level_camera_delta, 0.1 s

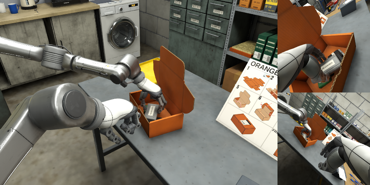R -52 410 429, 14 98 15, 68 -20 71, 26, tips 15 30 134, 25 71 136, 7 72 135, -11 44 72. L 44 623 810, 0 100 0, -97 0 24, 50, tips 13 -18 134, 26 -84 135, 7 -84 135, -11 -44 64. Base. Camera 667, -1 55 84, 100 3 0

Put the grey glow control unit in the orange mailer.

R500500500500500500499t500500500m500500499r500500500 L501500500500496500484t500487498i499507499m500507498r500499497 B500500500
